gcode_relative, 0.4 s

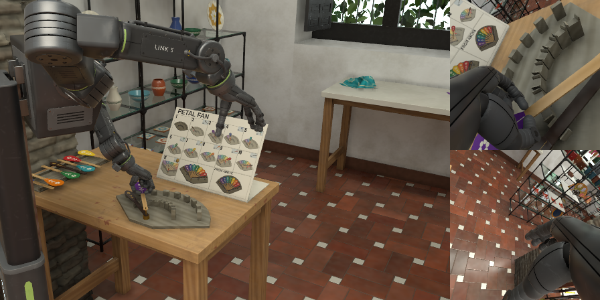R 336 -451 1299, 0 0 -100, 100 0 0, 81, tips 13 -10 103, 18 89 104, 3 90 105, -11 90 102, -24 88 86. L 328 120 888, -4 -5 -100, -95 31 2, 4, tips 15 -26 91, 16 -48 92, 6 -37 53, -9 -35 47, -18 -35 43. Base. Camera -235 -1300 1639, 50 79 -36, 85 -53 2

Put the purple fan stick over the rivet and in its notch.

T2 G91 G1 X-0.1 Y-0.9 Z-4.3 A0.0 B0.2 C0.0 S0.0
